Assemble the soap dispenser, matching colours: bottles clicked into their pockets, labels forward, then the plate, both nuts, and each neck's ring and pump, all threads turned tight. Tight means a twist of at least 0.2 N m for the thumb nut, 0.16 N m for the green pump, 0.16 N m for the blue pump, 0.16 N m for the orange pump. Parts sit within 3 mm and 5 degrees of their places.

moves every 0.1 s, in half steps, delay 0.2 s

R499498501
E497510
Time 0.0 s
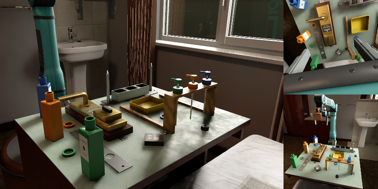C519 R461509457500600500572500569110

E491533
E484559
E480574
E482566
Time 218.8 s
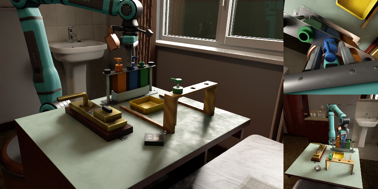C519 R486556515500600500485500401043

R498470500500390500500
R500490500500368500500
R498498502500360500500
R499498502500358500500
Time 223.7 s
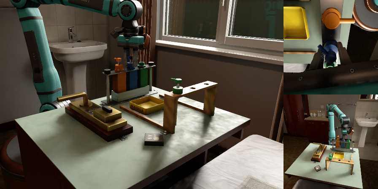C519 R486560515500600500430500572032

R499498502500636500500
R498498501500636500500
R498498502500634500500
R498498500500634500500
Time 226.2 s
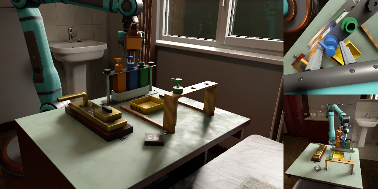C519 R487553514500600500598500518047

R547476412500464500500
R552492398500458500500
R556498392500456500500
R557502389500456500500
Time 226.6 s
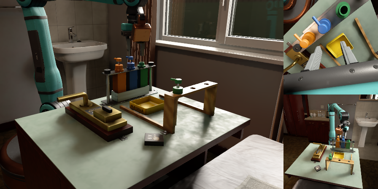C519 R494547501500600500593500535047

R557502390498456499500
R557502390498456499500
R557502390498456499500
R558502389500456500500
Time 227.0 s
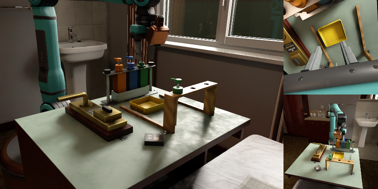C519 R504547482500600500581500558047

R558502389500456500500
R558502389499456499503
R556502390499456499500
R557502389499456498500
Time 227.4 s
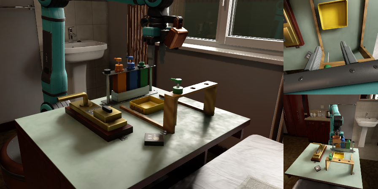C519 R514548463500600500563500577050

R556502392500456500500
R553502399500460500500
R541502419500468500500
R529500443499478498500
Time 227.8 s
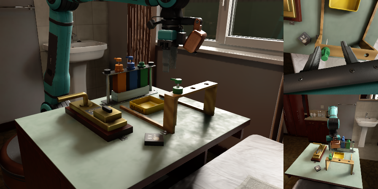C519 R524549445500600500541500591050

R513498469499486498500
hold
hold
hold
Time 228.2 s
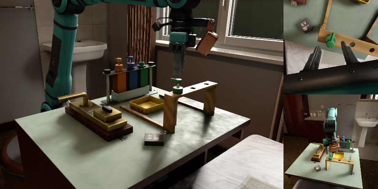C519 R528549437500600500531500595050

hold
R499508503
R501520502500502500500
R500540500
R498554501
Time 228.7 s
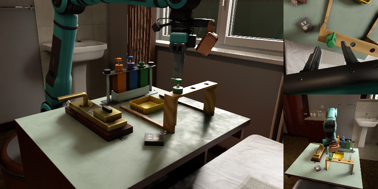C519 R528550437500600500531500595050

R498562501
R498558501
R498544501
R498528501
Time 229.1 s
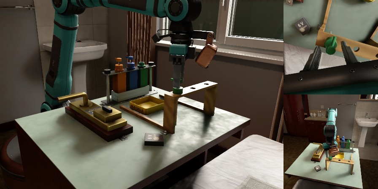C519 R528560437500600500532500595050

hold
hold
hold
R498498501498500501460
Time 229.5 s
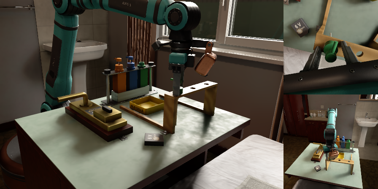C519 R528564437500600500532500595050

R498498501498500501460
R499498503500500500463
hold
hold
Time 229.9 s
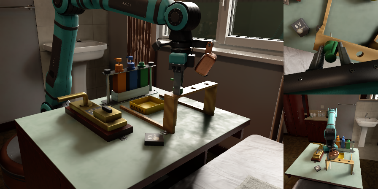C519 R528564437500600500532500595032

hold
R498482501
R498462501
R498428501
R498398501
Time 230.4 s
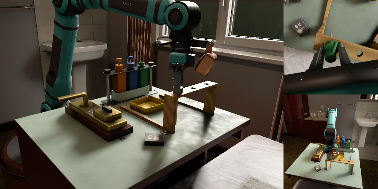C519 R528562437500600500532500595032

R498376501
R496366501
R496366506
R492372513
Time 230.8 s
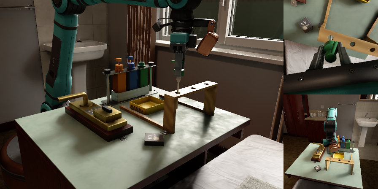C519 R528543437500600500532500595032

R486394539
R476422565
R467450596
R460468617
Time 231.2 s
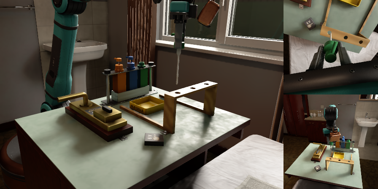C519 R527525442500600500532500595032

R456480627
R454484632
R454484632
R454484632
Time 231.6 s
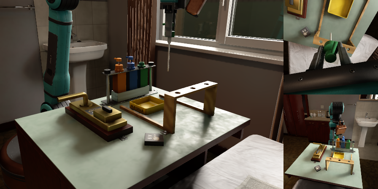C519 R520521462500600500532500595032

R453484630
R453484630
R454484632
R454484632
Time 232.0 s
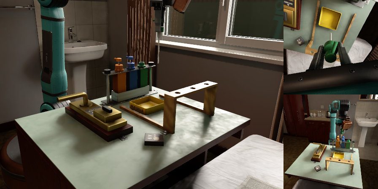C519 R512519485500600500532500595032

R454484632
R455486629
R456494625
R459506617
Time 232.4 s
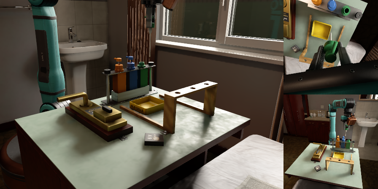C519 R505516507500600500532500595032

R466530594
R476556567
R487584536
R493600517
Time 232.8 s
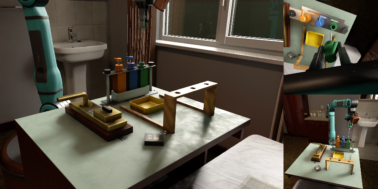C519 R499521524500600500532500595032

R497608505
R498608501
R497606499
R496598499
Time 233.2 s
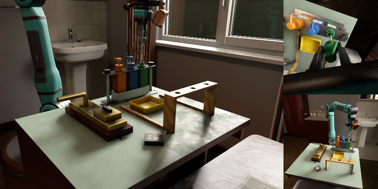C519 R499539526500600500532500595032

R496580501
R498556501
R498530501
hold
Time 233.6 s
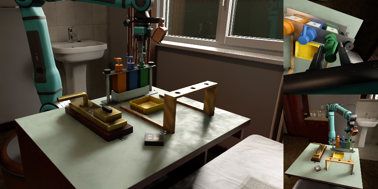C519 R499553526500600500532500595032

hold
hold
R498500501
R498504501
R496508501
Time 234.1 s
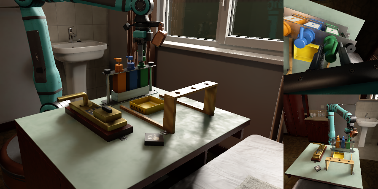C519 R499555526500600500532500595032

R496512501
R496514501
R498516501
R498514501499498498500
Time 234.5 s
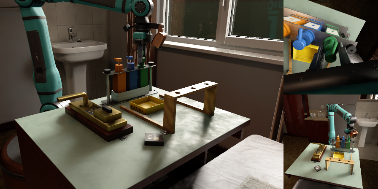C519 R498557526500600500532500595032

R498510501
R498504501
R498504501500500500500
hold
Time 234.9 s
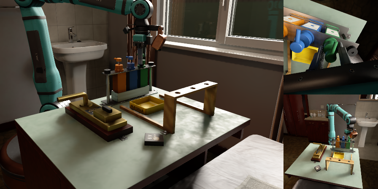C519 R498559526500600500531500595032

hold
R498504501500546500500
R498504501500590500500
R498504501498626501500
R498504501498636501500
R498504501498640501500
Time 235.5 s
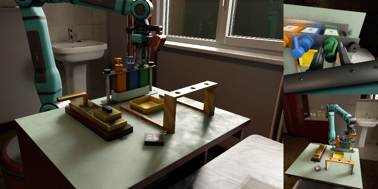C519 R498559526500600500566500575032

R499504502500640500500
R499504502500640500500
R500504502500640502500
R498504502500642502500
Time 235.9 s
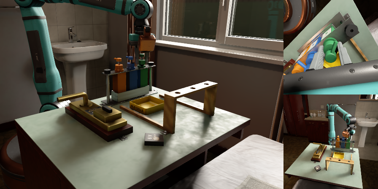C519 R498559525500600500600500504032

R498504502500642500500
R499504503500642500500
R499504503501640502500
R500504503501640501500
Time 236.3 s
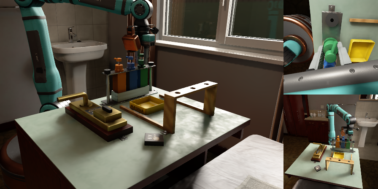C519 R498559526500600500571500430032

R501504503502632501500
R499504502500596500500
hold
hold
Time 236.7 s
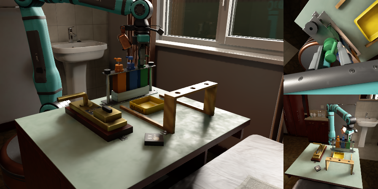C519 R498559526500600500505500400032

hold
hold
hold
R500504502500502502511
hold
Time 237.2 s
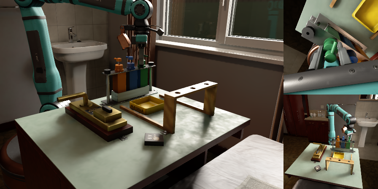C519 R498559526500600500497500400032

hold
hold
R496470500
R496426500
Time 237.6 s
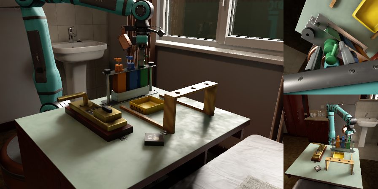C519 R499560526499600500496500400043

R496408500502474498500
R498432500502432498500
R498468500500390500500
R498490500500368500500
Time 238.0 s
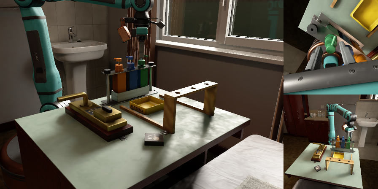C519 R498549526500600500510500400043

R498496501500362500500
R497498501500360500500
R499498502500360500500
R498498501500360500500
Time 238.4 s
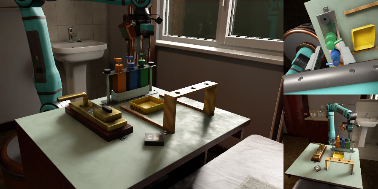C519 R498548526499600500577501436043

R498498501502360499500
R498498501501360498500
R498498500500360498500
R498498500500360498500
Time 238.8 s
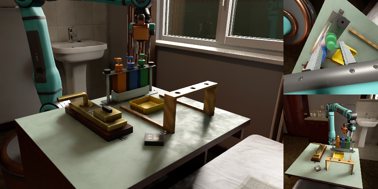C519 R498548526499600500599501513043

R497498501500360500500
R497498501500360500500
R497498500500360500500
R497498500502360499500
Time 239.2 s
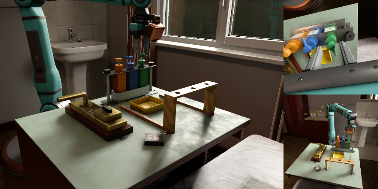C519 R498548526500600500558501582043

R498498501502360499500
R498498500502360498500
R498496502500360498500
R498496502500360500500
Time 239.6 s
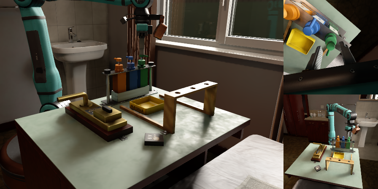C519 R498548526500600500479500598043

R497496501500360500500
R498498499500360500500
R497498500500360500500
R498498501500360500500
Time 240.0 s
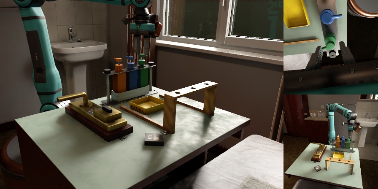C519 R498548526500600500414500552043

R498498501500360500500
R498498500500360500500
R498498500500360500500
R498498501500360500500
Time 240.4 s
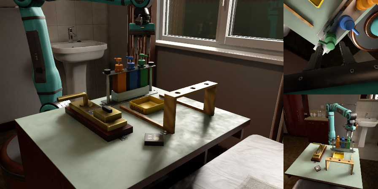C519 R498548526500600500404500472043

R499522502500384500500
R499566502500428500500
R498582501
R497560499
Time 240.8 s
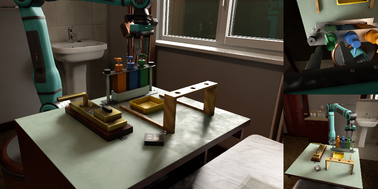C519 R498552526500600500444501417043

hold
R496504500500500500500
R497500502500500500460
R498498501500500500460
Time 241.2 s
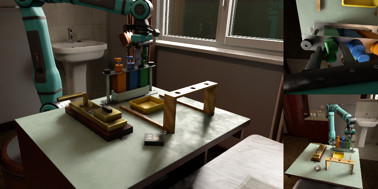C519 R498559526500600500447500415043

R498498501500500500468
hold
R498498501500524500500
R498498501500568500500
R498498501500608500500
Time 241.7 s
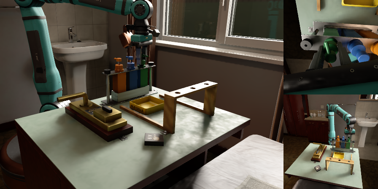C519 R498559526500600500446500416032

R498498501500632500500
R499498502500638500500
R498498499500640500500
R498498499500640500500
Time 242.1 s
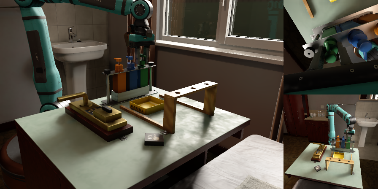C519 R498560526500600500408500461032

R498498500500640500500
R498498500500640500500
R498498501500640500500
R498498501500640500500
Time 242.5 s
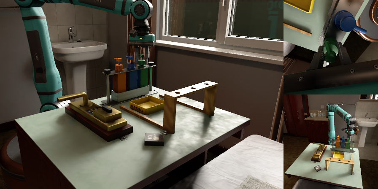C519 R498560526501600500409500541032

R497498500500640500500
R497498500500640500500
R497498501500640500500
R498498501500640500500
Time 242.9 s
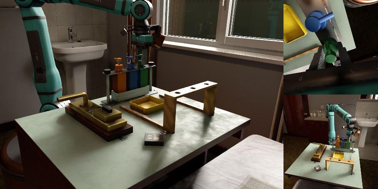C519 R498560526501600500468500595032

R498498500500642500500
R496498501500642500500
R496498502500640500500
R497498502500640500500
